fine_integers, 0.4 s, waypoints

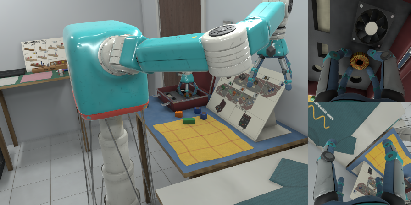R 439 -416 344, 0 0 -100, 0 100 0, 126, tips 0 -73 123, 72 0 123, 0 72 123, -72 0 123. L 519 331 42, -1 0 -100, 50 87 -1, 54, tips 0 33 124, 33 0 123, 0 -33 124, -33 0 123. Base. Camera -145 -1058 620, 29 88 -37, 94 -34 -7
43852,-41637,34400,7,-31399,47,12610,0,-7257,12321,7238,0,12328,0,7237,12328,-7238,0,12328,51914,33116,4188,-8055,-30251,70,5354,0,3349,12383,3267,0,12336,0,-3344,12357,-3350,0,12348,0,0,0

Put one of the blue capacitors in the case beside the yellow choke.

43796,-41638,34419,-76,-31391,-92,12610,0,-7253,12323,7235,0,12329,0,7235,12329,-7235,0,12329,51910,33060,5042,-8054,-30249,71,5362,0,3306,12382,3258,0,12334,0,-3297,12354,-3406,0,12343,-6,0,5
